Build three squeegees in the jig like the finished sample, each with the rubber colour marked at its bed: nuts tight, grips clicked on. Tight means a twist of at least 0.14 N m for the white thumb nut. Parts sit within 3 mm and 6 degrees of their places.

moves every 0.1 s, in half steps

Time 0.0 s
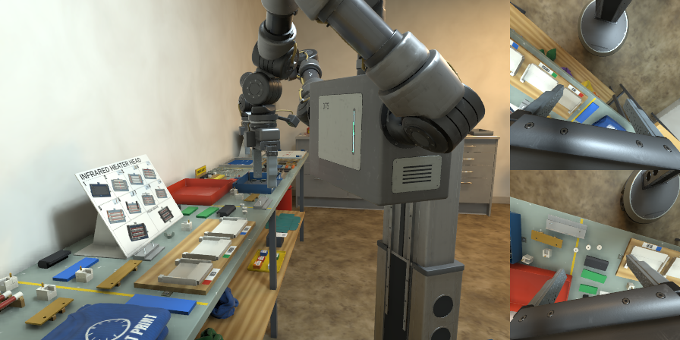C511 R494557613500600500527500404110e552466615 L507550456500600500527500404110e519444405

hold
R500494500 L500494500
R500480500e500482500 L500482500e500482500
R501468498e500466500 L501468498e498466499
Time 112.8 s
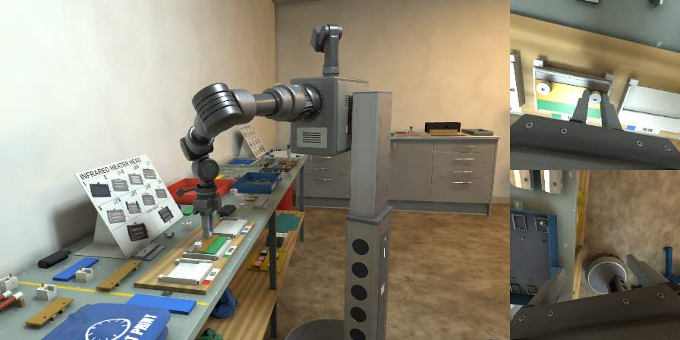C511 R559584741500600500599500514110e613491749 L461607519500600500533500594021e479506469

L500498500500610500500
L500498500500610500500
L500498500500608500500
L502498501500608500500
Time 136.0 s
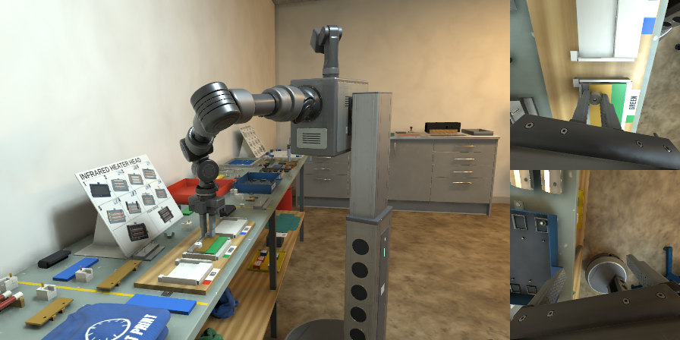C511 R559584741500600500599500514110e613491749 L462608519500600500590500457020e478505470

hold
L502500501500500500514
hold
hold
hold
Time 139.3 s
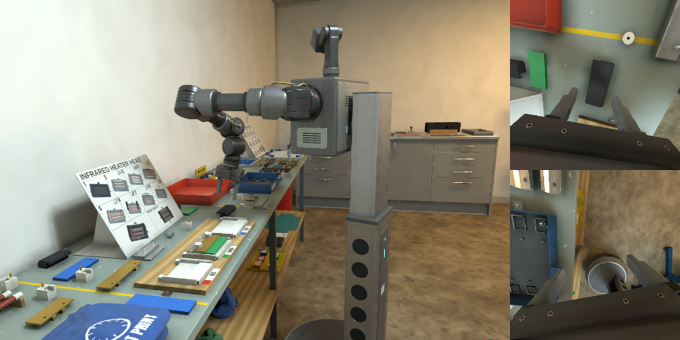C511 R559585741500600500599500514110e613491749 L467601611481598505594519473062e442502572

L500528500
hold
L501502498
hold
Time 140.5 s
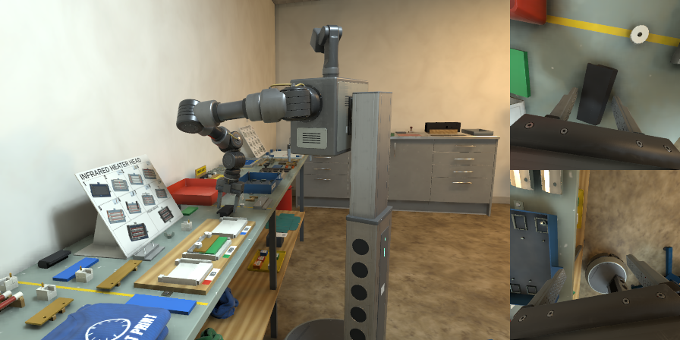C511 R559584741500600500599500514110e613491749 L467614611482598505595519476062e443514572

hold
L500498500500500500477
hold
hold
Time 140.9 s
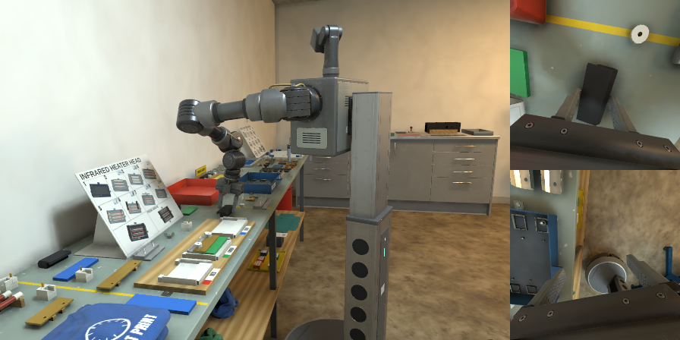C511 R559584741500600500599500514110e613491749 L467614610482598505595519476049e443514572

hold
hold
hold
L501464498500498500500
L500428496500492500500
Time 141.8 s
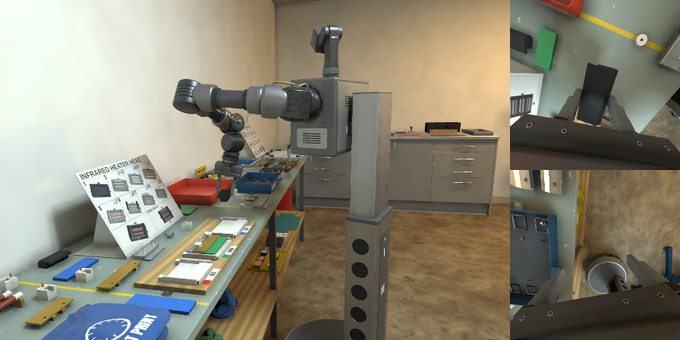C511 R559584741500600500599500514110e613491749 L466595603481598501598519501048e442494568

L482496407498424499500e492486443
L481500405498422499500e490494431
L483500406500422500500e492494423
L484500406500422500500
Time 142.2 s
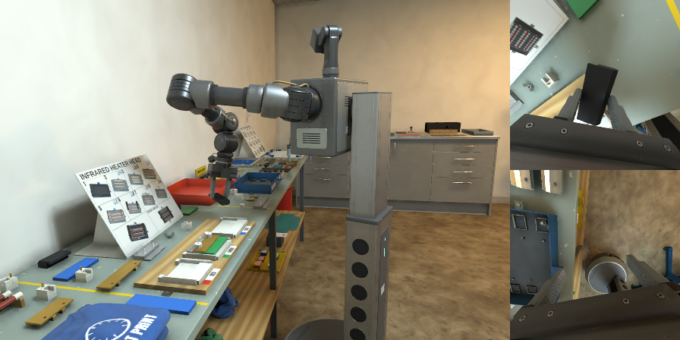C511 R559584741500600500599500514110e613491749 L462594584484598490583519552048e440492554

L486500407500422500500
L486500407498424499500
L485498409497424501500
L485498409499424502500
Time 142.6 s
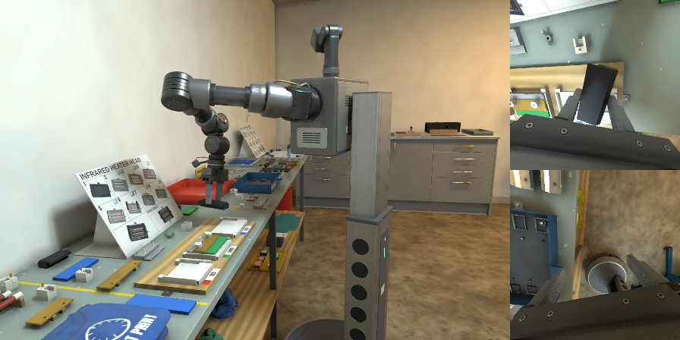C511 R559584741500600500599500514110e613491749 L459594565492598483543519588048e440493534

L485500409500422500500
L486500412500424500500
L486498412498424499500
L486498412498424499500
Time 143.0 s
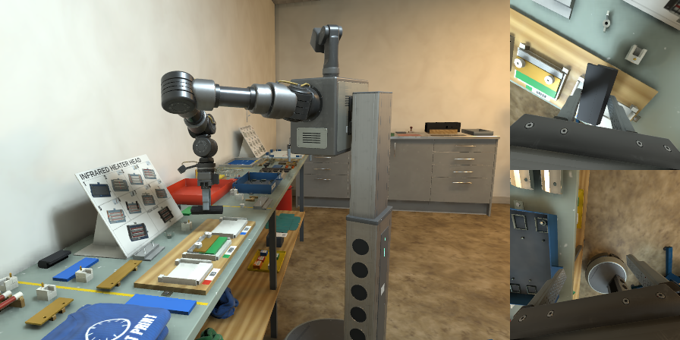C511 R559584741500600500599500514110e613491749 L456594547502598481490519598048e447495510

L486500414500424500500
L486500412499424502500
L486500414499424502500
L486500414497424501500
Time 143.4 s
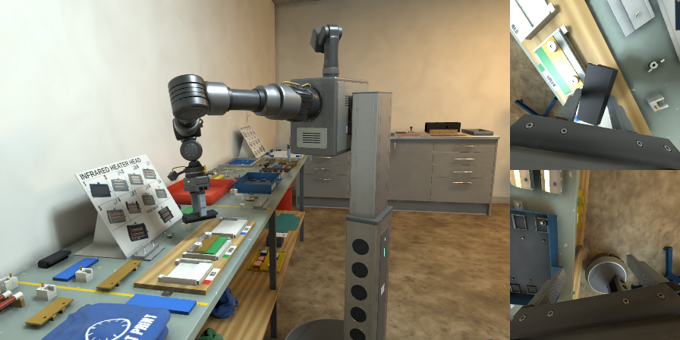C511 R559584741500600500599500514110e613491749 L453594529511598485440519578048e459499488

L486500416498424499500
L487504421500426500500
L489526435499436502500
L491550454497448501500
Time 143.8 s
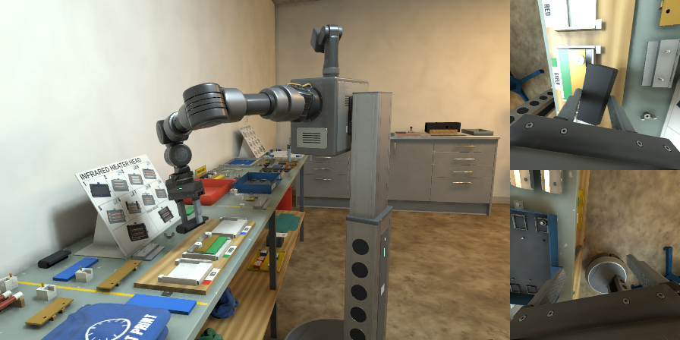C511 R559584741500600500599500514110e613491749 L450596513517598493409519538048e472505475

L494554475498466499500
L496544494500482500500e498510504
L500524500e499508502
L502508501e502504501
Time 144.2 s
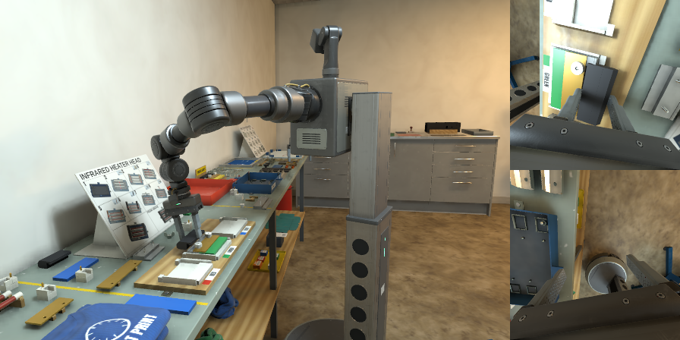C511 R559585741500600500599500514110e614491749 L449606510519598495404520521048e472507475

Le502500501
hold
hold
hold
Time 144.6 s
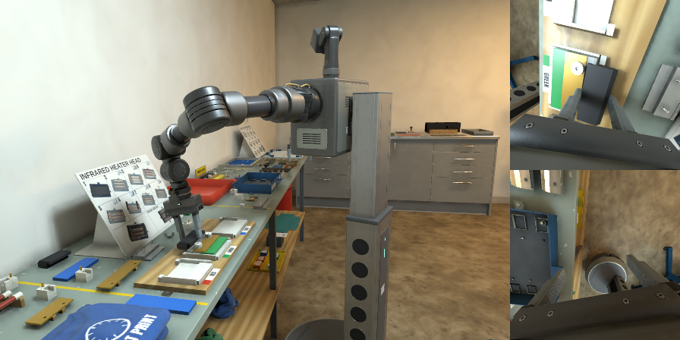C511 R559584741500600500599500514110e614491749 L449606510519598495404519522048e472507475

hold
hold
L502502501
L502506501502498501500
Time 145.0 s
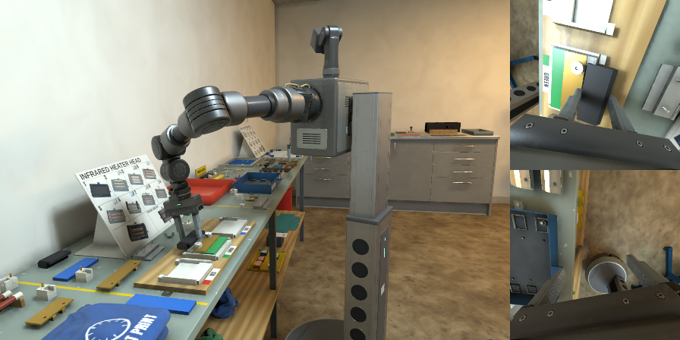C511 R559584741500600500599500514110e613491749 L449606510519598495404519522048e472507475

hold
hold
L500504500
L502508501
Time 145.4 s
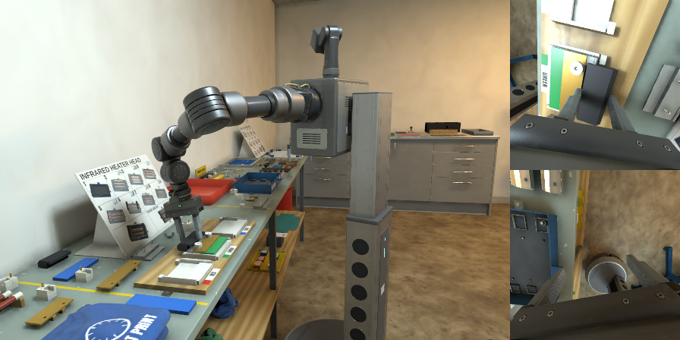C511 R559584741500600500599500514110e613491749 L450607510518598496404519521048e472507475

L502510501
L500508500
L500506500
L500506500
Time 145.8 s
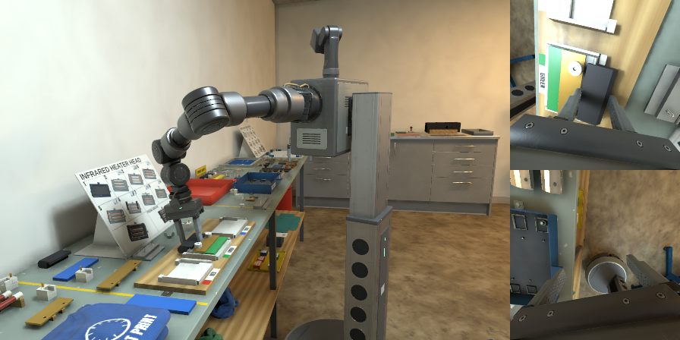C511 R559584741500600500599500514110e614491749 L450609510519598496404519521048e471507476

L500506500
L500506500
L500508500
L498510499
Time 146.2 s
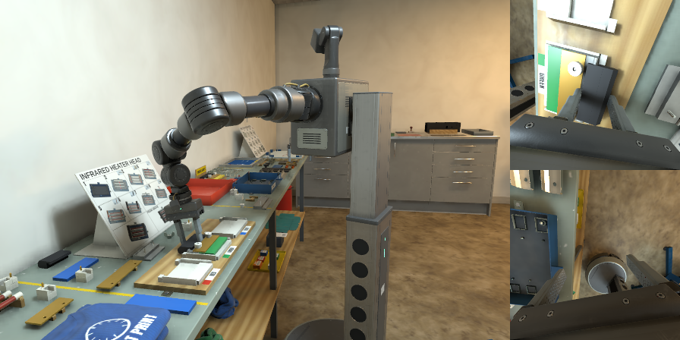C511 R559584741500600500599500514110e613491749 L450609510519598496404519521048e471507476

L500500500
hold
hold
hold
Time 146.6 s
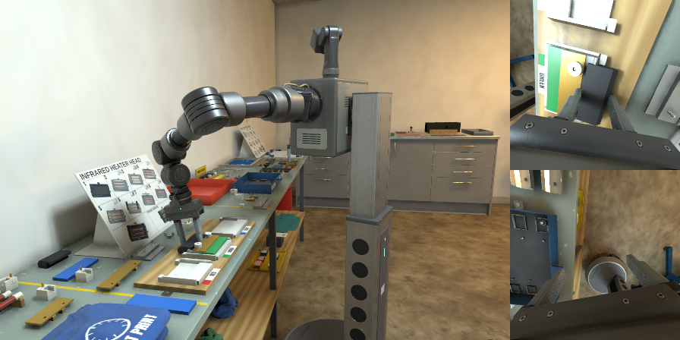C511 R559584741500600500599500514110e614491749 L450609510519598496404519521048e471507476

hold
hold
L497500501500500500514
L497500501500500500509
hold
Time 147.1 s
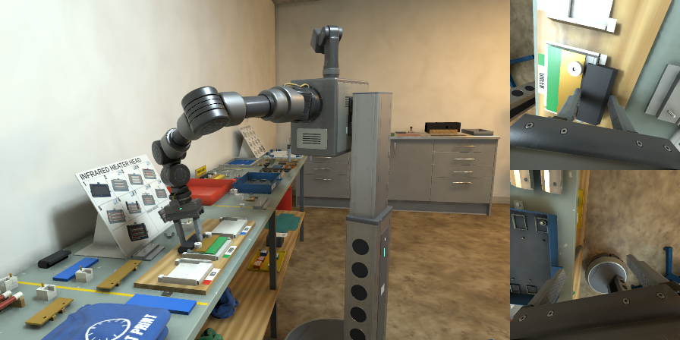C511 R559584741500600500599500514110e614491749 L450609510519598496404519522056e470507476

hold
hold
L502494501
L502466501
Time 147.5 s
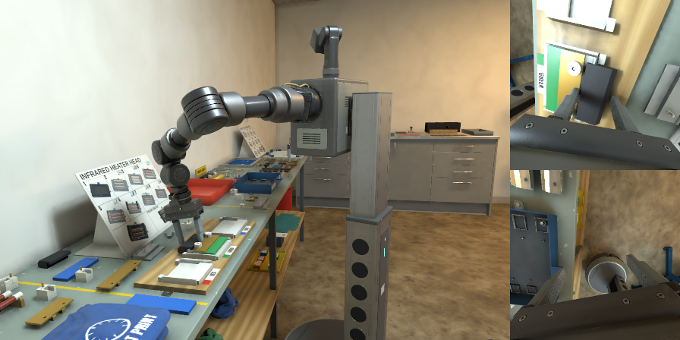C511 R559584741500600500599500514110e614491749 L449609510519598496404519521057e471507476

L501434507500500500497
L509426542501500503507
L517438581
L522464612498500504500
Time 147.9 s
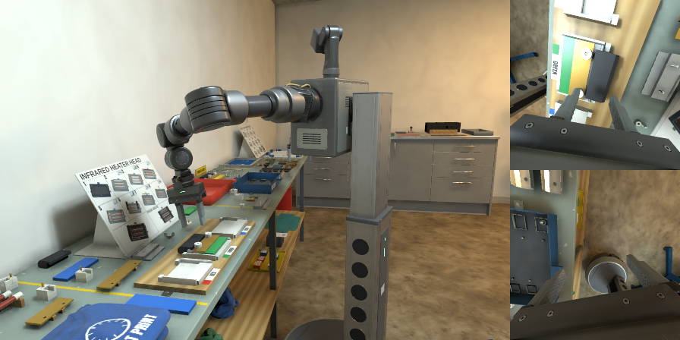C511 R559584740500600500599500514110e613491749 L451596518517599497404517521054e471506475

L524486626500500504500
L528498633
L530500634503500504500
L528500633503500504500
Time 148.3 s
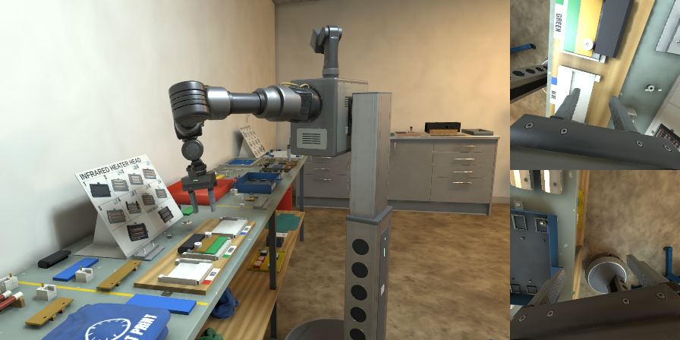C511 R559584741500600500599500514110e613491749 L457594544514599496403514521054e456502492

L529500635503500504500
L533500635503500504500e436490640
L538500631502500505500
L546500628502500505500
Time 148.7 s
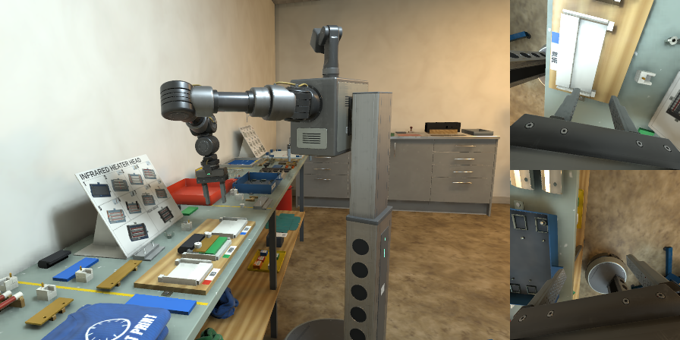C511 R559584741500600500599500514110e613491749 L463594571510599497403510521054e443500520

L555500623503502504500
L561500619503502504500e485500654
L565500615502500505500
L568500614
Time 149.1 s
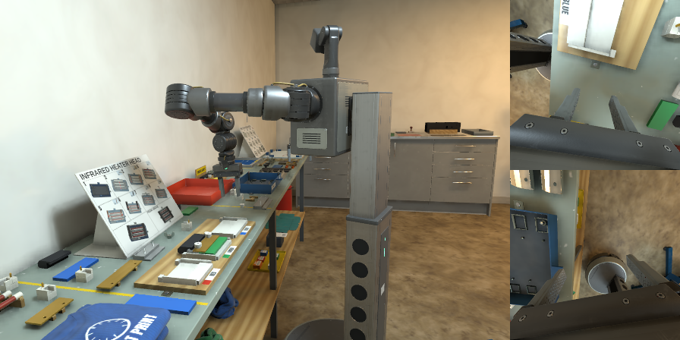C511 R559584741500600500599500514110e613491749 L475595596507600498403507522054e439500553

L569500612502500505500
L571500613e536498648
L571500613503500504500
L570498615502500505500
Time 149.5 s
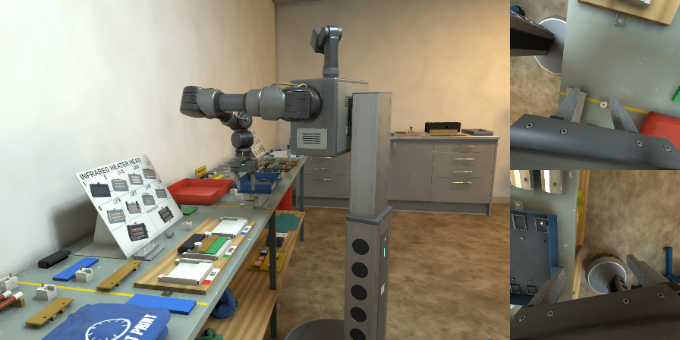C511 R559584741500600500599500514110e613491749 L490595620504600499402504522054e446501584

L568502609502500505500
L561524595
L546546575503500504500
L524552542
